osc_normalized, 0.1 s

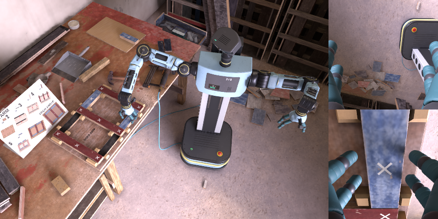R 307 -566 854, 0 0 -100, 34 94 0, 64, tips 19 -40 131, 19 40 131, -19 40 131, -19 -39 131. L 310 421 1043, 0 0 -100, 0 -100 0, 112, tips 19 66 131, 19 -66 131, -19 -66 131, -19 66 131. Base. Camera 1282 -118 2382, -57 -12 -81, -19 98 -1

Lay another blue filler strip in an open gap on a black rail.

[-0.004, -0.012, 0.099, 0.005, -0.004, -0.021, -0.17, 0.000, -0.006, 0.003, 0.000, 0.007, 0.000, 0.000, 0.006, 0.000, 0.000, 0.000, 0.000, 0.000, 0.000, 0.000, 0.000, 0.000, 0.000, -1.00, 0.000, 0.000, 0.000, 0.000, 0.000, 0.000, 0.000, 0.000, 0.000, 0.000, 0.000, 0.000, 0.000, 0.000, 0.000]
